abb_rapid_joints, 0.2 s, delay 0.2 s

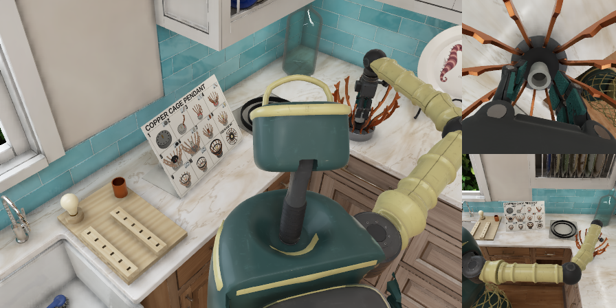R joints 102 63 76 71 -84 -89 121, 818 -636 115, 0 0 -100, -92 39 0, 54. Torso joints 672. Base. Camera -445 258 1143, 72 -19 -66, -24 -97 1
MoveAbsJ [102.0,62.6,76.2,71.4,-83.8,-88.8,121.1], vmax, fine, tool0;
g_MoveTo 54.4;
Set_torso [672.4];
Set_base [0.0,0.0,0.0];

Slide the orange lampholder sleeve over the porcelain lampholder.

MoveAbsJ [107.8,61.9,77.8,74.2,-82.8,-95.6,118.6], vmax, fine, tool0;
g_MoveTo 70.4;
Set_torso [671.5];
Set_base [-0.1,0.1,0.0];
